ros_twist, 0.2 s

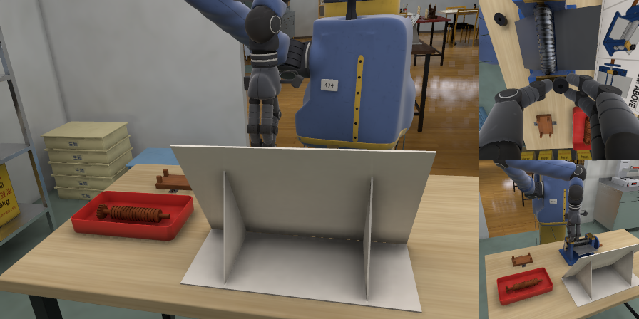R 768 -41 172, 0 0 -100, 100 9 1, 22, tips 0 -23 176, 15 22 178, -15 21 178. Camera 1589 312 492, -82 -43 -38, -44 89 -7

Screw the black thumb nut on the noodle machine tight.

twist: {linear: {x: 0.000, y: -0.004, z: -0.003}, angular: {x: -0.01, y: -0.01, z: 1.48}}
gripper: {position: 0.030}
thumb: {thumb_x: 0.000, thumb_y: -0.021, thumb_z: 0.002}
index: {index_x: 0.000, index_y: 0.023, index_z: 0.001}
middle: {middle_x: 0.000, middle_y: 0.023, middle_z: 0.001}
